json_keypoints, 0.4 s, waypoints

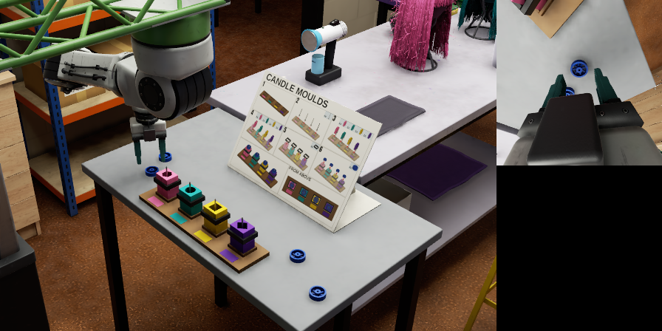R 564 469 915, 0 0 -100, -87 49 0, 56. Base. Camera -326 -933 1944, 56 62 -54, 74 -67 0
{"arm": {"points": [564.5, 469.0, 1034.7, 597.3, 449.9, 914.6, 530.8, 487.7, 914.8]}, "base": [0.0, 0.0, 0.000]}

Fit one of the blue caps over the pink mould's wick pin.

{"arm": {"points": [565.0, 469.0, 1010.8, 598.0, 450.0, 890.7, 531.5, 487.7, 890.8]}, "base": [0.0, 0.1, 0.000]}
